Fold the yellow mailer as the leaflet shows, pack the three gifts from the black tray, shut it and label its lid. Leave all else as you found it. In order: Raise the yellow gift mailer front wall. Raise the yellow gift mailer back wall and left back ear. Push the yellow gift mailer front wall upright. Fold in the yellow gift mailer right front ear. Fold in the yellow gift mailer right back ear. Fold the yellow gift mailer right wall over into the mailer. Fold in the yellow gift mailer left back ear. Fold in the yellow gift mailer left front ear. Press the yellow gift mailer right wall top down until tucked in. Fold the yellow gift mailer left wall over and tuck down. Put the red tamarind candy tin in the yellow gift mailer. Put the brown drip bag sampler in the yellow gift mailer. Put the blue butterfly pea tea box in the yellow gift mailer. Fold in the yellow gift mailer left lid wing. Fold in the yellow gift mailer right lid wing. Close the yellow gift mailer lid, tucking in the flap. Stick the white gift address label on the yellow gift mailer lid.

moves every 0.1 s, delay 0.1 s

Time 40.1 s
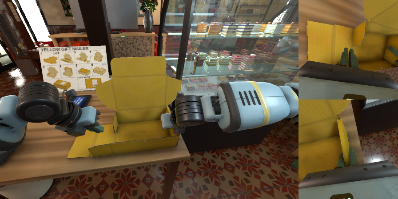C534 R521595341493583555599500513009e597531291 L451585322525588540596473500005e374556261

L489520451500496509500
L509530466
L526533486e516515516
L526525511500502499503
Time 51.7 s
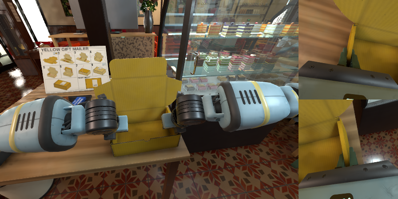C534 R521595342491584554599500516009e598531291 L464592331490583555599502515009e396550279

hold
hold
L501511501500499500509e499501500
L500518501
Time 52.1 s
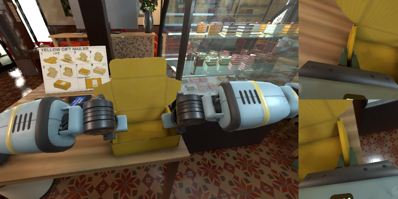C534 R521595342491584554599500516009e598531291 L464592331491583556599500516008e395551278

L500525501
L500523501
L500520501499500500509
L499518501
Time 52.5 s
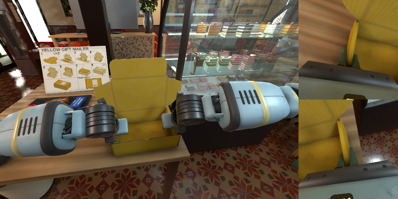C534 R521595342491584554599500516009e598531291 L464596332491583554599500516010e395552279

hold
hold
hold
hold
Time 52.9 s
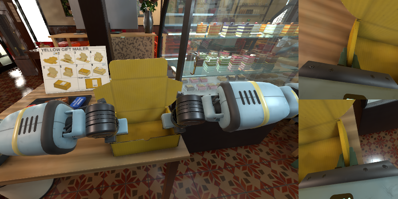C534 R521595342491584554599500516009e598531291 L464597331491584553599500516010e395552279

R499503501503499500507 L499507502503500500507
R498502501503500500500 L498500504
R493498501503504501500 L493494511503504501500
R489495500502507501500 L487491517503508501500
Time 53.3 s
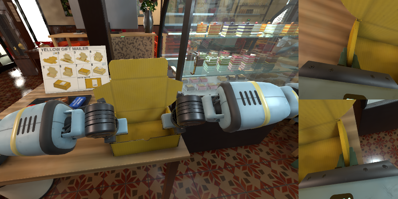C534 R520595342492583556599500515009e598531291 L463596332492584554599500515010e395552278

R490496499501505500500 L490493512
L497497504
L501499501500500499500
hold
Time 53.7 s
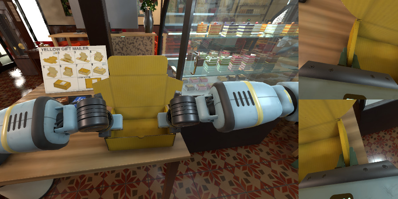C534 R518594341495582558600501508009e594531292 L460594336495583556600501508009e391551276

hold
hold
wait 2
B500502498
B501507496
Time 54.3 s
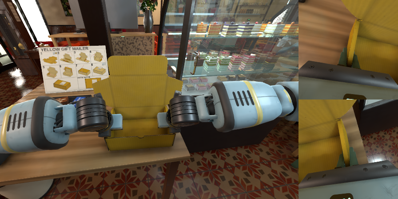C534 R518594341495582557600500508009e594531292 L460594336495583556600500508009e391551276

B502512493
L499500500 B504517490
R499500500 B504521487
B505524484
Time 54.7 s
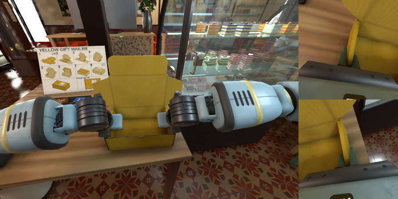C534 R518594341495582557600500508009e594531292 L460594336495583556600500508009e391551276

B506528482
B507531480
B507534478
B507536477
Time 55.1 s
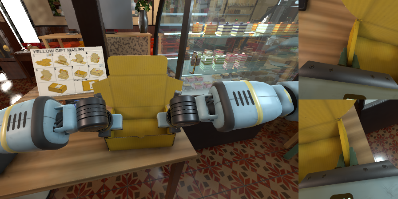C534 R518593341495582557600500508009e594531292 L460594335495583556600500508009e391551276

B507537476
B507537476
B508537476
B508536477
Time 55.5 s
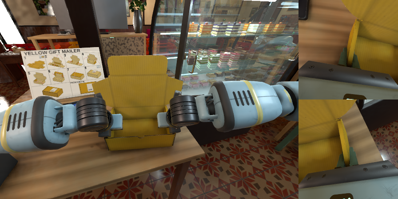C534 R518593341495582557600500508009e594531292 L460594336495583556600500508009e391551276

B507535478
B507533479
B506531480
B506528482
